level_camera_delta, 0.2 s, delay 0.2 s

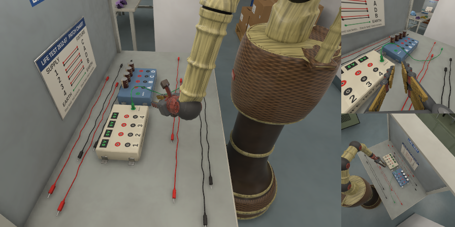R -54 584 705, -39 54 74, 82 -15 55, 22. Base. Camera 730, 0 68 73, 100 0 0

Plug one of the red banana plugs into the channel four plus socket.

R516501477476522483500
